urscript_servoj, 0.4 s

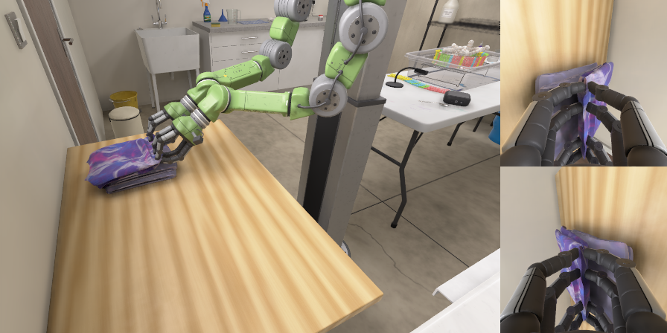R joints -20 -27 39 72 151 37 15, 563 -67 78, 81 11 -58, -57 -7 -82, 2, tips 19 -11 145, 18 6 143, -18 8 143, -18 -11 146. L joints -33 -13 17 84 -28 -59 -107, 548 51 76, 81 10 -58, 57 7 82, 1, tips 18 11 145, 18 -6 143, -18 -7 143, -18 10 145. Torso joints 809. Base. Camera 523 797 518, -27 -78 -57, -95 32 1
servoj([-0.3555, -0.4650, 0.6839, 1.2561, 2.6302, 0.6444, 0.2656]) # right
rq_move(251) # right
set_thumb([0.019, -0.011, 0.145]) # right
set_index([0.018, 0.006, 0.143]) # right
set_middle([-0.018, 0.008, 0.143]) # right
set_ring([-0.018, -0.011, 0.146]) # right
servoj([-0.5800, -0.2226, 0.2947, 1.4713, -0.4842, -1.0281, -1.8655]) # left
rq_move(254) # left
set_thumb([0.018, 0.011, 0.145]) # left
set_index([0.018, -0.006, 0.143]) # left
set_middle([-0.018, -0.007, 0.143]) # left
set_ring([-0.018, 0.010, 0.145]) # left
set_torso([0.809])
set_base([0.000, 0.000, 0.0000])

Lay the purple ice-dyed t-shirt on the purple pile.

servoj([-0.3669, -0.4911, 0.6501, 1.2750, 2.5890, 0.5919, 0.3391]) # right
rq_move(255) # right
set_thumb([0.018, 0.012, 0.132]) # right
set_index([0.018, -0.022, 0.124]) # right
set_middle([-0.018, -0.023, 0.124]) # right
set_ring([-0.018, 0.024, 0.123]) # right
servoj([-0.6133, -0.2434, 0.2747, 1.4739, -0.5399, -1.0152, -1.7935]) # left
rq_move(255) # left
set_thumb([0.019, -0.013, 0.132]) # left
set_index([0.018, 0.023, 0.124]) # left
set_middle([-0.018, 0.023, 0.124]) # left
set_ring([-0.018, -0.023, 0.124]) # left
